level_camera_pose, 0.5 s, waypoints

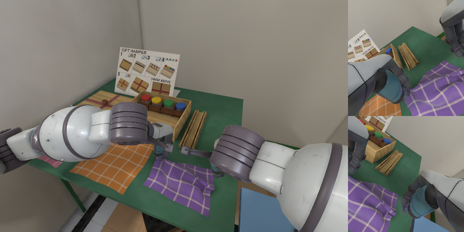R 145 465 322, 0 100 -1, 37 1 93, 0, tips 21 52 152, 30 67 155, 6 64 154. L -33 465 390, 0 100 0, -37 0 -93, 0, tips 21 -52 151, 30 -68 154, 6 -66 153. Base. Camera 1376, 1 60 80, 100 -1 0
R536616330500600499537501593000t500500500i500500500m500500500 L492616348500600500463500407000t500500500i500500500m500500500 B500500500

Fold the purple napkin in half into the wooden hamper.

R535619331500600499538501592042t500472500i500523501m500525500 L492616347t503479491i499516493m501505498
